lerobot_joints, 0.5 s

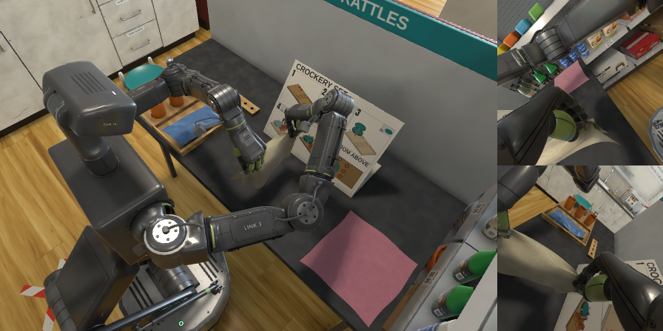R joints 84 28 -57 65 104 -94 -53, 545 -126 982, -1 1 -100, -6 100 1, 0, tips 13 45 124, 21 50 126, 4 57 124, -13 48 122, -27 50 110. L joints 86 8 -67 104 86 -75 9, 344 -133 982, -1 -1 -100, -6 100 -1, 0, tips 16 -39 123, 21 -52 125, 4 -48 126, -13 -47 122, -27 -49 109. Torso joints 322. Base. Camera 12 -536 1753, 37 44 -82, 76 -64 0
{"right_j1.pos": 84.3, "right_j2.pos": 28.1, "right_j3.pos": -57.3, "right_j4.pos": 65.5, "right_j5.pos": 104.1, "right_j6.pos": -94.3, "right_j7.pos": -52.8, "right_grip.pos": 0, "right_thumb_x.pos": 12.5, "right_thumb_y.pos": 44.6, "right_thumb_z.pos": 123.7, "right_index_x.pos": 20.5, "right_index_y.pos": 50.1, "right_index_z.pos": 125.6, "right_middle_x.pos": 3.9, "right_middle_y.pos": 57.2, "right_middle_z.pos": 123.9, "right_ring_x.pos": -12.7, "right_ring_y.pos": 48.0, "right_ring_z.pos": 121.6, "right_little_x.pos": -27.2, "right_little_y.pos": 50.3, "right_little_z.pos": 109.7, "left_j1.pos": 85.6, "left_j2.pos": 8.3, "left_j3.pos": -67.0, "left_j4.pos": 104.3, "left_j5.pos": 85.9, "left_j6.pos": -75.5, "left_j7.pos": 8.6, "left_grip.pos": 0, "left_thumb_x.pos": 15.9, "left_thumb_y.pos": -39.4, "left_thumb_z.pos": 123.0, "left_index_x.pos": 21.4, "left_index_y.pos": -51.8, "left_index_z.pos": 124.7, "left_middle_x.pos": 3.5, "left_middle_y.pos": -48.2, "left_middle_z.pos": 126.1, "left_ring_x.pos": -12.7, "left_ring_y.pos": -46.9, "left_ring_z.pos": 121.9, "left_little_x.pos": -27.2, "left_little_y.pos": -49.2, "left_little_z.pos": 109.5, "t1.pos": 322.0, "forward.pos": 0.0, "left.pos": 0.0, "turn_left.pos": 0.0}

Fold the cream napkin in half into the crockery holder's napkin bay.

{"right_j1.pos": 84.2, "right_j2.pos": 28.4, "right_j3.pos": -57.2, "right_j4.pos": 65.4, "right_j5.pos": 104.2, "right_j6.pos": -94.4, "right_j7.pos": -53.1, "right_grip.pos": 0, "right_thumb_x.pos": 17.1, "right_thumb_y.pos": 61.2, "right_thumb_z.pos": 117.1, "right_index_x.pos": 19.9, "right_index_y.pos": 38.1, "right_index_z.pos": 120.7, "right_middle_x.pos": 4.1, "right_middle_y.pos": 55.7, "right_middle_z.pos": 123.6, "right_ring_x.pos": -12.7, "right_ring_y.pos": 48.7, "right_ring_z.pos": 121.6, "right_little_x.pos": -27.2, "right_little_y.pos": 50.4, "right_little_z.pos": 109.7, "left_j1.pos": 85.7, "left_j2.pos": 7.9, "left_j3.pos": -67.1, "left_j4.pos": 103.9, "left_j5.pos": 85.8, "left_j6.pos": -75.5, "left_j7.pos": 8.7, "left_grip.pos": 0, "left_thumb_x.pos": 16.8, "left_thumb_y.pos": -51.4, "left_thumb_z.pos": 118.8, "left_index_x.pos": 20.6, "left_index_y.pos": -44.6, "left_index_z.pos": 121.8, "left_middle_x.pos": 4.6, "left_middle_y.pos": -42.3, "left_middle_z.pos": 122.9, "left_ring_x.pos": -12.7, "left_ring_y.pos": -46.8, "left_ring_z.pos": 121.9, "left_little_x.pos": -27.1, "left_little_y.pos": -49.3, "left_little_z.pos": 109.5, "t1.pos": 322.1, "forward.pos": -5.8, "left.pos": 140.9, "turn_left.pos": 0.1}
